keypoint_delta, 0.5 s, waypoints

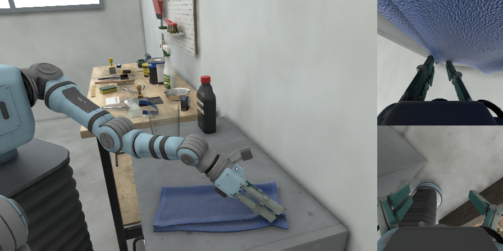R -210 425 201, 0 100 0, -49 0 -87, 120. L 175 456 524, 78 58 -24, 16 18 97, 28. Camera 1391, -2 41 91, 100 5 0

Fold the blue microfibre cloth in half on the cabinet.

R500500500502500504498500496 L500481500500500500500500500
